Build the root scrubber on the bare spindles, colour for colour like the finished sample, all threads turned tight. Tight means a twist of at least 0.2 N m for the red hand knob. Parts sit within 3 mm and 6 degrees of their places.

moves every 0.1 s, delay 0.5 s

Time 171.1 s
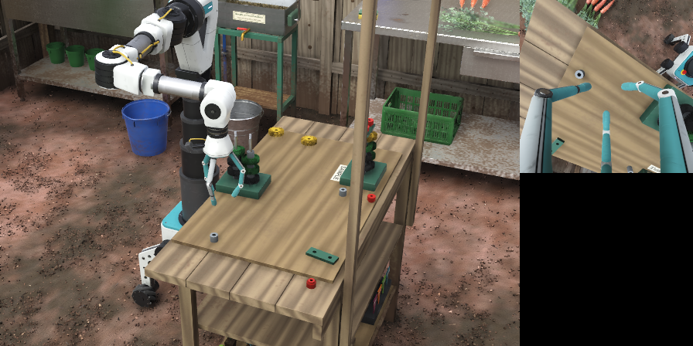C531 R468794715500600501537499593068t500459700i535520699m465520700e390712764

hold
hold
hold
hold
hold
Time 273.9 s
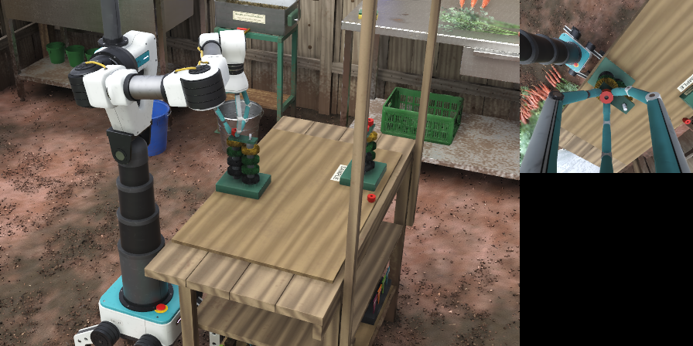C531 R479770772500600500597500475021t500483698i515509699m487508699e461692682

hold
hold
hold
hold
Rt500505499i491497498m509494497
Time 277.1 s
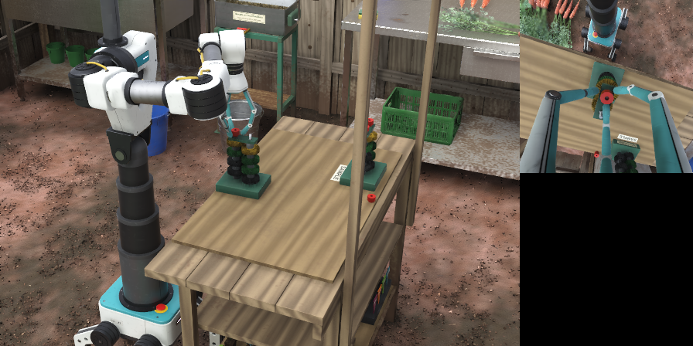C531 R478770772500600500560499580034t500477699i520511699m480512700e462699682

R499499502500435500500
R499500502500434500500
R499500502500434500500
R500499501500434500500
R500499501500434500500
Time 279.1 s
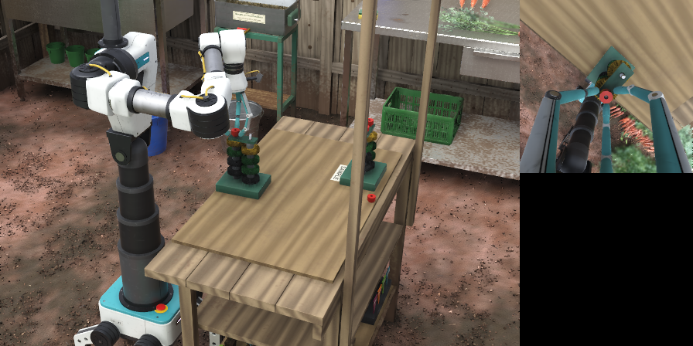C531 R478770772500600500480500402034t500477699i520511699m480512700e464712683

R500499502500505500500t500499500i500499500m501500500
R500499501500525500500t500504499i495497499m507497498
R500499501500546500500t500508497i490494496m512493495
R500499501499561500500t500510497i488494496m513492495
R499499502499566500500m513491495
R500499502499567500500t500508498i490495496m512491495
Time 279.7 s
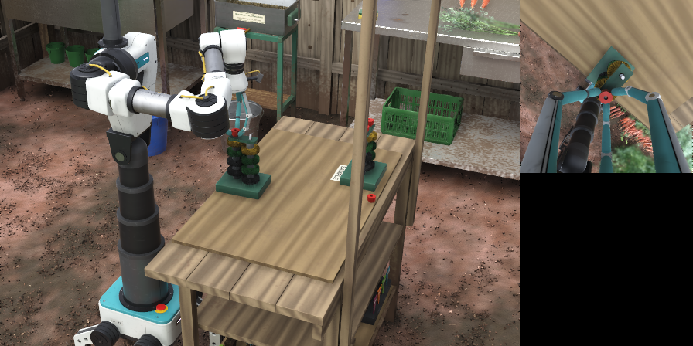C531 R479770772500600500480500402024t500481699i515509699m484509700e464712683

R500499501500567499500t500509497i488494495m513490494
R500499501500568499500t500507498i489495496m512491495e497489495
R500499501500568500500t500508498m513490495
R500499501500568500500t500509497i487493495m514489494
R500499501500567500500t500511496i485492494m516488493
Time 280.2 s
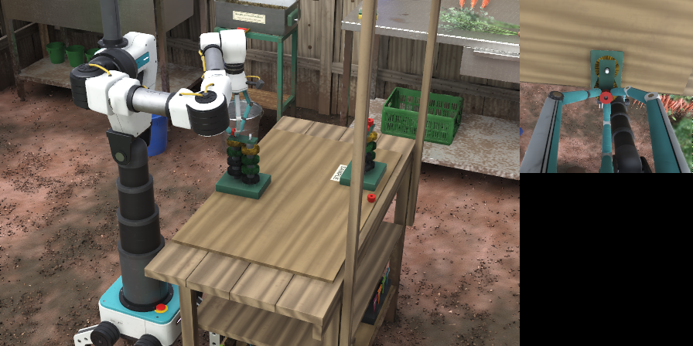C531 R479770772500600500418500442022t500482699i515508699m486510700e464710683

R500499501500567500500i484492494m517487493
R500499501500567500500
R500499501499568500500t500510497e498488498
R500499501499568500500
R500499501500568500500
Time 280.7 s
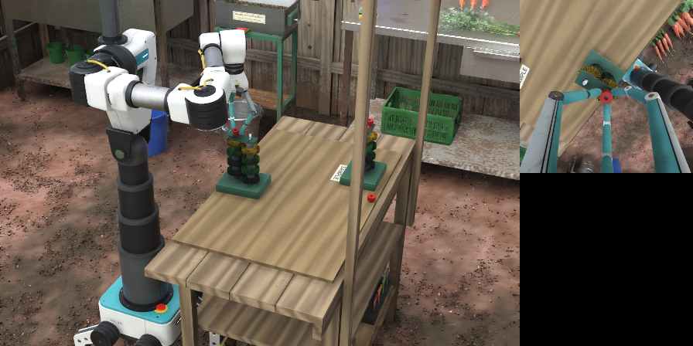C531 R479770772500600500405500530021t500483699i514508699m486510699e463706682

R500499501500567500500
R500499501500567500500
R500499501499567500500
R500499501499568500500
R500499500500568500500e497488499
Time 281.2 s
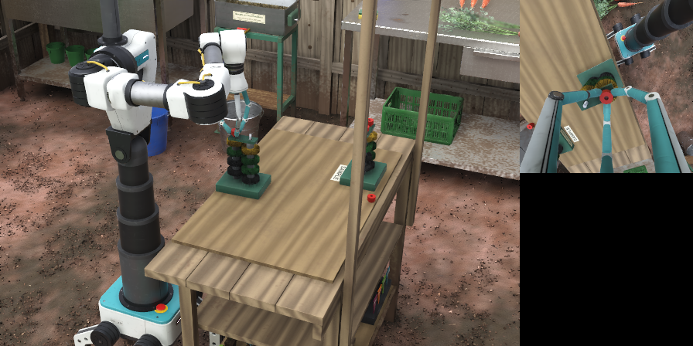C531 R479770772500600500487500599021t500483698i514508699m486510699e463702682

R500499500500568499500
R499499500500567500500
R499499501500567500500i482494494m514488494
R499499500500567500500
R499499501500567500500
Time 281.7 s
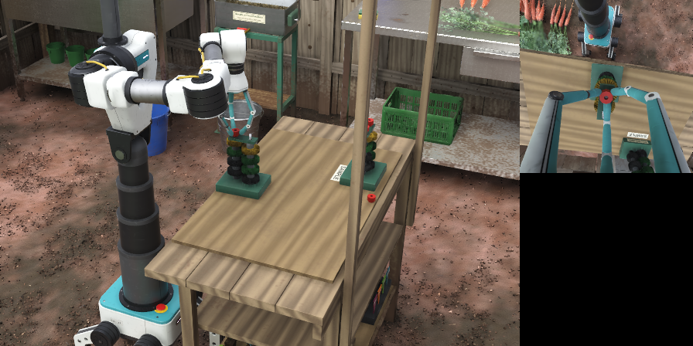C531 R479770772500600500571500570021t500483698i515508699m486510699e463698682

R499499501500567500500e496485499
R499499501500568500500
R499499501500563500500t500507498i488497496m510491495
R499499501500543500500
hold
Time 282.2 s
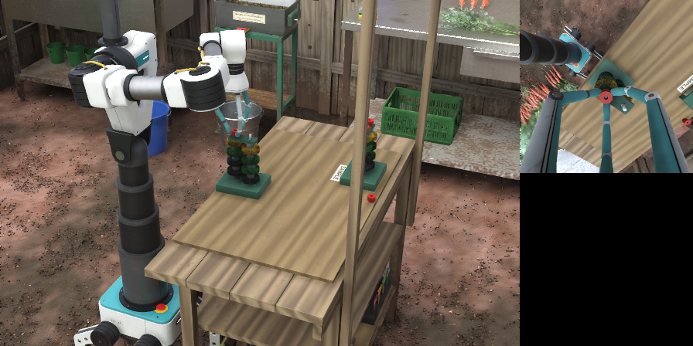C531 R479770772500600500597500475021t500482698i515508699m486509699e462693682

hold
hold
Ri490497497m511492496
Rt500504499i495498498m505496498
Rt500499500i501500500m499500500
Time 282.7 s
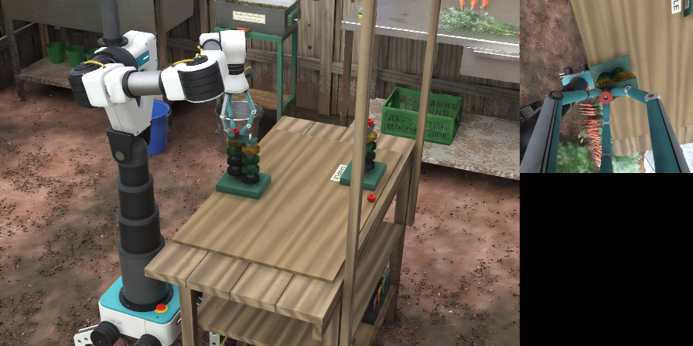C531 R479770772500600500534500406022t500482698i514508699m485509699e460687683

hold
Rt500498500i501501500m499501500
Rt500498500i501501500m498501500
Ri501501500
Ri501501500
Ri503502500m498501500
R499499502499495500500m498501500
R499499502499488500500t500499500
R499499502500472500500t500499501
R500499502500455500500
R500500501500442500500
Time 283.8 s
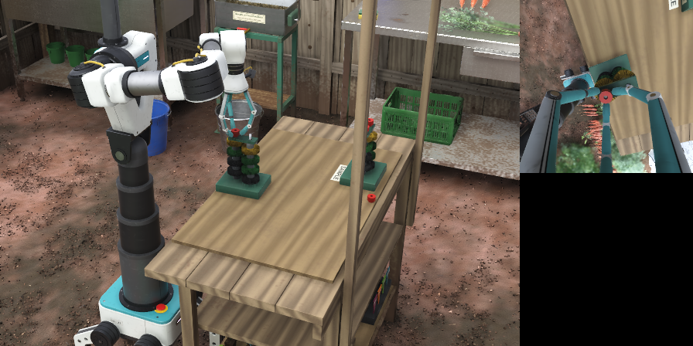C531 R479770772500600500533500405028t500478699i517509699m482510699e460687683

R500500501500437500500
R499499501500435500500
R499499501500434500500
R499499501499434500500
R499500502499434500500e501508498
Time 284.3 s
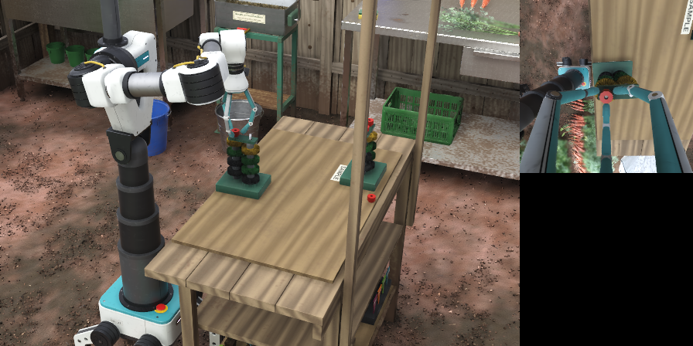C531 R479770772500600500566500424033t500477700i520511699m480511699e461689683

R500499502500434500500
R499499502500434500500
R499499502500435500500
R499500501499435500500
R500499502499434500500
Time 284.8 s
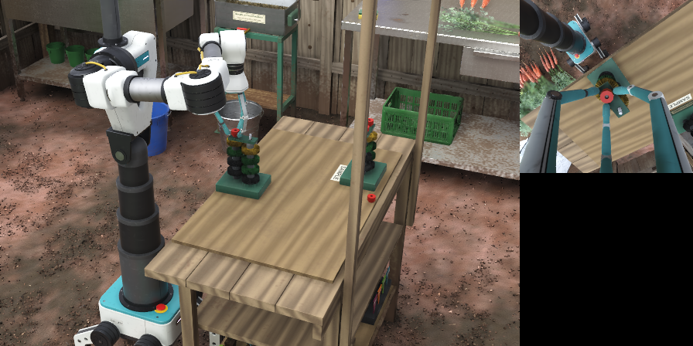C531 R479770772500600500599500514033t500477700i520511699m480511699e462695682

R500500502500434500500
R500499501500434500500
R499499501500434500500
R499499502499434500500
R499499502499434500500
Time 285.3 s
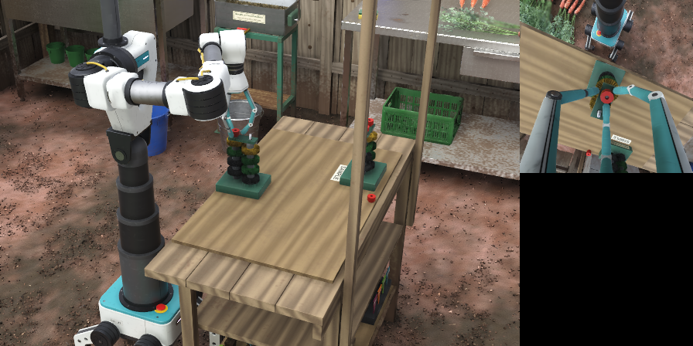C531 R479770772500600500551500586033t500477700i520511699m480511699e462699682

R499500502500435500500e500507500
R499500501500435500500
R499499501500434500500
R500499501500434500500
R500499502500434500500
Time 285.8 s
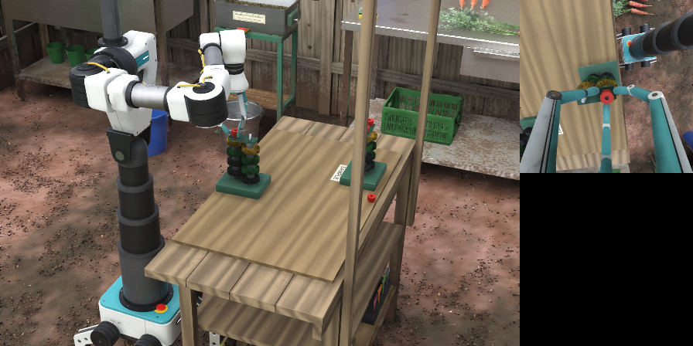C531 R479770772500600500446500584033t500477700i520511699m480511699e463704682

R500500502500434500500
R499499501500434500500
R499499501500434500500e499504498
R499499501500435500500
R499499501500435499500
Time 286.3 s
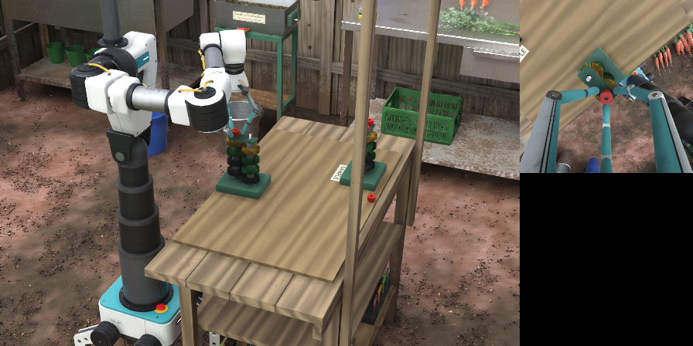C531 R479770772500600500400500509033t500477700i520511699m480511699e463707682

R499500502500448499500
R500499502500469500500
hold
hold
hold
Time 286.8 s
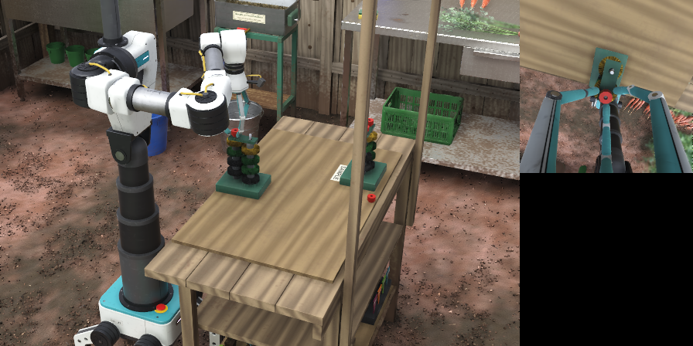C531 R479770772500600500447500415033t500477700i520511699m480511699e464710683

R499500501t500501500
Rt500505500i497498501m504498500
Rt500505500
Rt500505500i496498500m504498500
Rt500501500i499500500m501500500
Rt500506498i493496498m506496498
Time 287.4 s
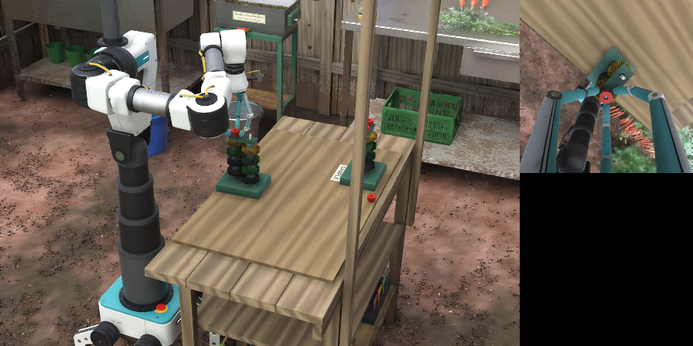C531 R479770772500600500481500402032t500477700i520511699m480511699e464712683

Rt500510497i489493496m511493496
R500499501500515500500t500511496i488493495m512493495
R499499501500537500500m511493496
R500499501499556499500i489495496
R500499501499564499500t500509497
R500499501499567500500
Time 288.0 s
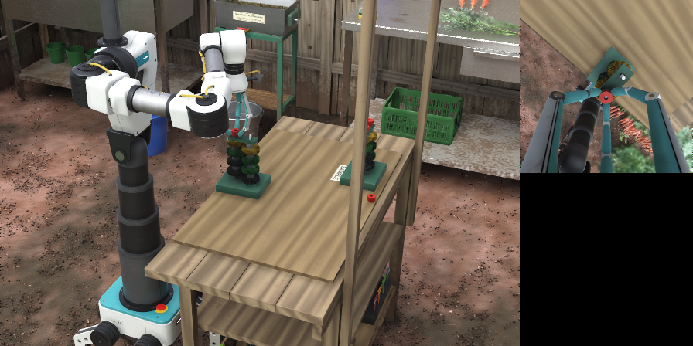C531 R479770772500600500481500402023t500482700i515509699m485509699e464712683

R500499501500567500500t500511497i488493496m512492496
R500499501500568500500i487492495m513491495
R499499501500568499500t500512496m514490494
R499499501500568499500t500513496i485490494m516489494
R500499501500568500500t500511497i487492495m513491495e498490497
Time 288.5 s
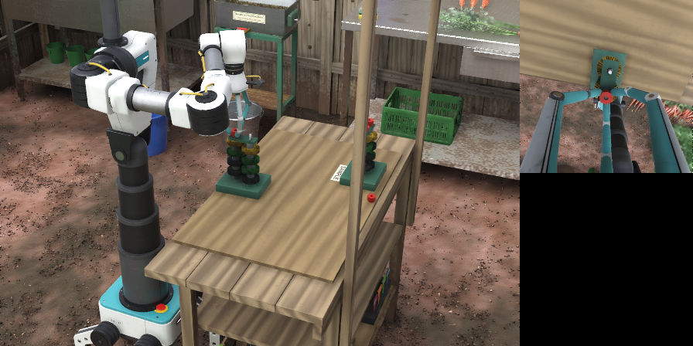C531 R479770772500600500425500434022t500483699i514509699m485509699e464710683

R500499501500567500500t500509497i489493496m512492495
R500499501500567500500t500510497i487492495m513490495
R500499501500567500500t500511496i485491494m515489494
R500499501500568500500t500512496i484490493m515488493
R500499501500568500500
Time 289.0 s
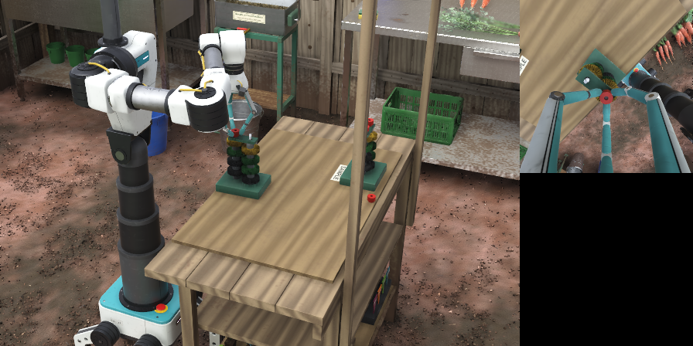C531 R479770772500600500405500530021t500483699i514509699m485509699e463707682

R500498501500568500500
R500498501500568500500i483490494
R500498501500568500500
R500499501500568500500e498488500
R500499501500567500500
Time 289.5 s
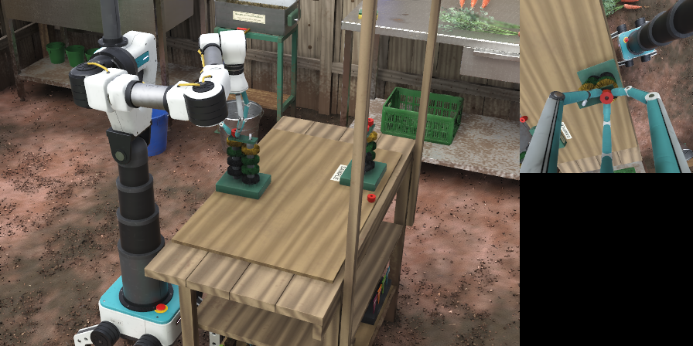C531 R479771772500600500477500597021t500484699i515509699m486510699e463703682

R500498501500567500500i482492493m513488494
R500498501500568500500
R500499501499568500500
R500499501499568500500
R500498501500567500500
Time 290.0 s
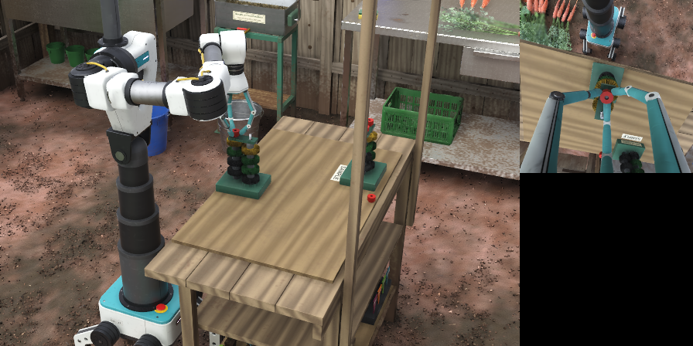C531 R479771772500600500572500570021t500483699i515508699m486509698e462699682

R499498501500568499500e496485498
R499499501500568499500
R499498501500567500500
R499498501500553500500
R500498501500531500500t500511497i486494495m512490495
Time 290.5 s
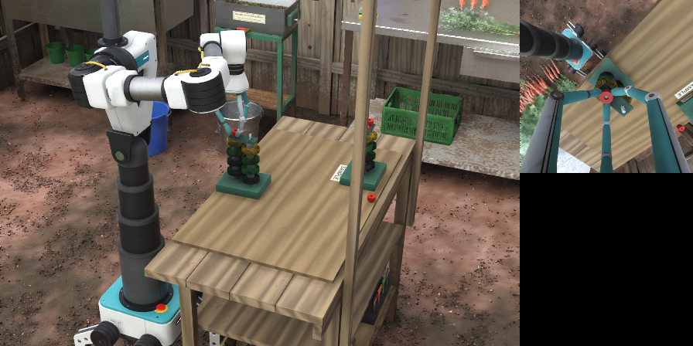C531 R479771772500600500599500484021t500483699i515508699m486509698e462694682

Rt500509498i489495497m509492497
R499498501t500511497i487494496m511492496
Ri487494495m512491495
R499499501t500509497i490495496m510493496
Rt500504499i495498499m505497499
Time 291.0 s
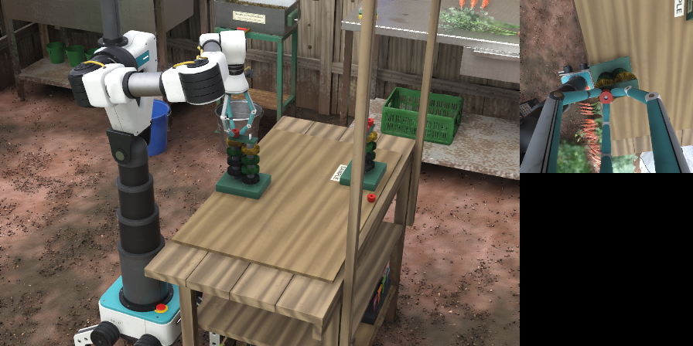C531 R479771772500600500536500407021t500483699i514508699m485508698e461689683

Rt500499500i500500501m499500500
Ri501501500
Rt500499500i501501500m498501500
Rt500498500i502501499m498501500
Rt500497500i502502500m497502500
Ri502501500m498501500
Ri502501500m499501500
R499499502500496500500i502501500
R499499502500488500500m499501500
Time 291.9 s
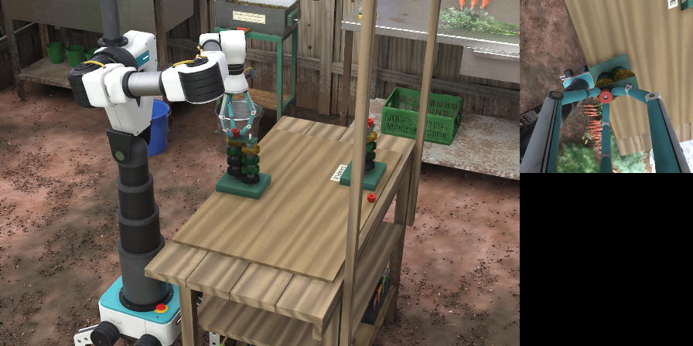C531 R479770772500600500531500405026t500480699i516509699m483509699e461688683

R500499502500472500500
R500499501500455500500
R500499501499442500500
R499500501499436500500
R499500502500435500500e501510498
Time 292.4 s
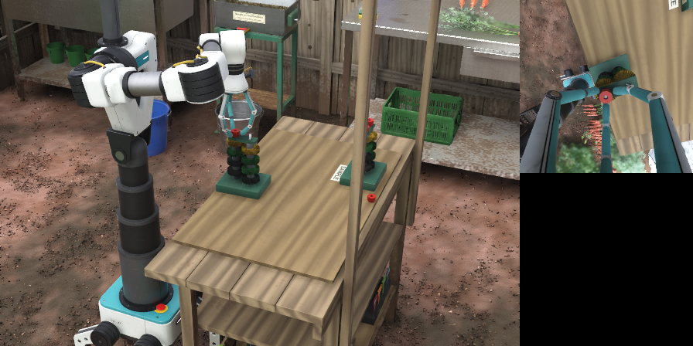C531 R479770772500600500534500406032t500477699i519511699m481510699e461688683

R499500502500434500500
R499499501500434500500
R499499501500434500500
R500499502500435500500
R500499502499435500500
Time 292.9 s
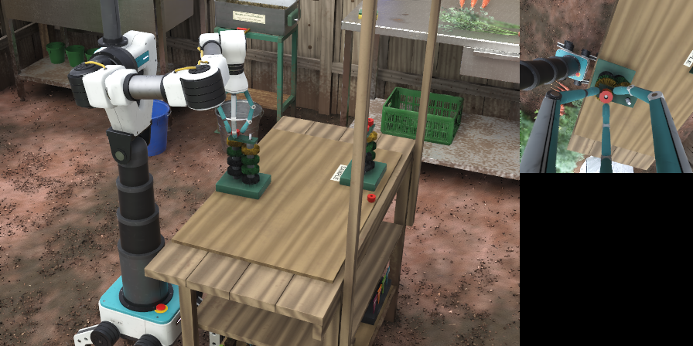C531 R479770772500600500589500454033t500477699i519511699m480511699e461692682

R500500502499434500500
R499499501499434500500
R499499501500434500500
R499499501500434500500
R500500502500434500500e500506499
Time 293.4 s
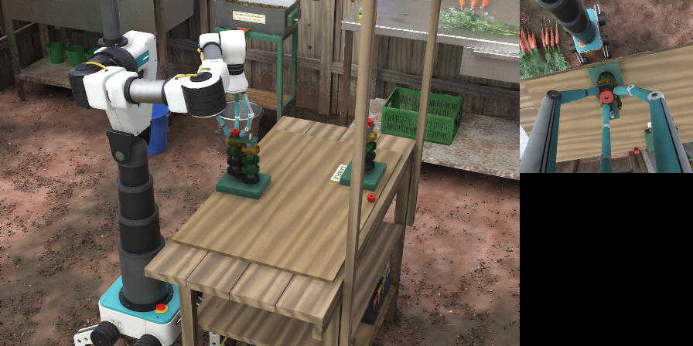C531 R479770772500600500591500541033t500477699i519511699m480511699e462697682

R499500502500434500500
R499499502499435500500
R499499501499435500500
R500499501500434500500
R500500502500434500500
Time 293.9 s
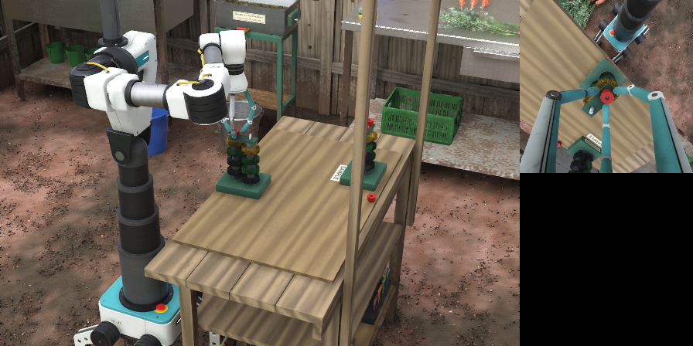C531 R479770772500600500504500600033t500477699i519511699m480511699e463702682

R499500502500434500500
R499499502500434500500
R499499502500434500500
R500499501500434500500
R500500501500435500500e499504498
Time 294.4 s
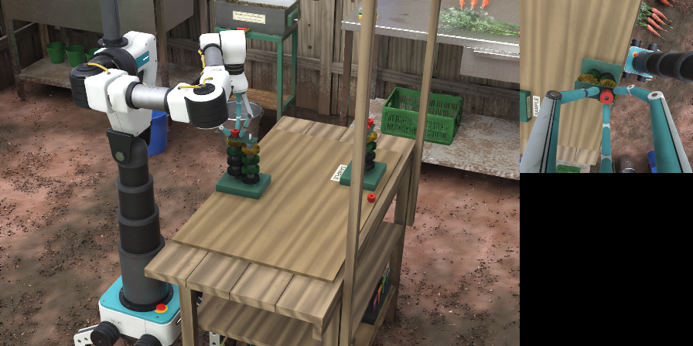C531 R479770772500600500424500565033t500477699i519511699m480511699e463705682

R500499501500435500500
R499499502500434499500
R499500502500434500500
R499500501500448500500
R499499501500470500500
